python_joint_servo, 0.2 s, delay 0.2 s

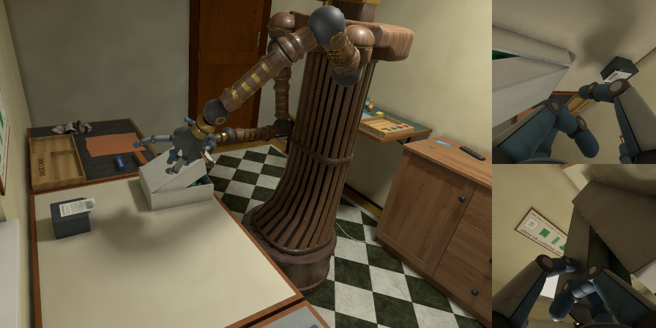R joints 2 -17 -12 116 32 -12 -125, 672 -79 900, 96 28 0, -28 96 0, 0, tips 0 -3 175, -26 0 114, 1 13 181, -140 0 161. L joints 33 119 -141 95 -15 11 64, 831 197 985, 41 -40 -82, 43 88 -22, 31, tips 0 24 176, -26 0 113, 0 -27 179, -139 0 161. Torso joints 333. Base. Camera 1174 1208 1568, -49 -74 -47, -86 51 9
right.servo_j([0.029, -0.292, -0.214, 2.030, 0.555, -0.205, -2.175])
right.gripper.move(0.000)
right.move_thumb(0.000, -0.003, 0.175)
right.move_index(-0.026, 0.000, 0.114)
right.move_middle(0.001, 0.013, 0.181)
right.move_ring(-0.140, 0.000, 0.161)
left.servo_j([0.579, 2.076, -2.460, 1.666, -0.257, 0.197, 1.120])
left.gripper.move(0.031)
left.move_thumb(0.000, 0.024, 0.176)
left.move_index(-0.026, 0.000, 0.113)
left.move_middle(0.000, -0.027, 0.179)
left.move_ring(-0.139, 0.000, 0.161)
torso.move(0.333)
base.move(0.000, 0.000, 0.000)

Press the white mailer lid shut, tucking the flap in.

right.move_thumb(0.000, 0.005, 0.169)
right.move_index(-0.025, 0.000, 0.114)
right.move_middle(0.002, -0.001, 0.173)
right.move_ring(-0.139, 0.000, 0.161)
left.servo_j([0.421, 1.997, -2.485, 1.438, -0.402, 0.435, 1.492])
left.move_ring(-0.140, 0.000, 0.160)
